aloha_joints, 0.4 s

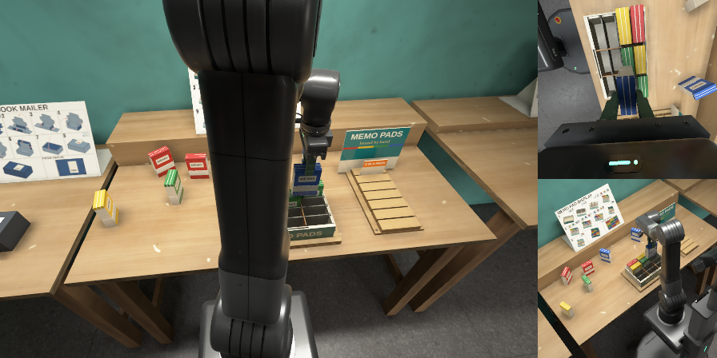R joints 17 17 98 1 63 -105, 418 -172 239, 4 1 -100, 100 -4 4, 30. Torso joints 473. Base. Head -6 44. Camera -88 -10 698, 71 -8 -70, -11 -99 0
[0.294, 0.294, 1.705, 0.023, 1.102, -1.837, 0.27, 0.473, 0.000, 0.000, 0.000, -0.110, 0.771]

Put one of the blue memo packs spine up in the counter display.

[0.371, 0.346, 1.644, 0.017, 1.109, -1.950, 0.22, 0.473, 0.000, 0.000, 0.000, -0.108, 0.771]
